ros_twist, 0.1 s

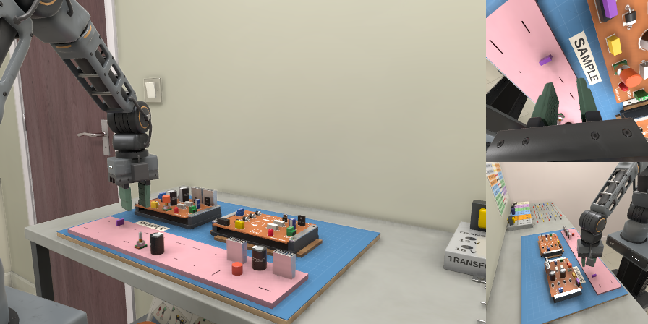R 488 87 78, 0 -1 -100, 89 -45 0, 30. Base. Camera -141 -496 306, 88 44 -17, 44 -90 -1

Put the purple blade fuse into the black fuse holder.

twist: {linear: {x: -0.019, y: 0.112, z: -0.072}, angular: {x: 0.00, y: 0.02, z: 0.73}}
gripper: {position: 0.030}
cmd_vel: {linear: {x: 0.000, y: 0.000}, angular: {z: 0.00}}
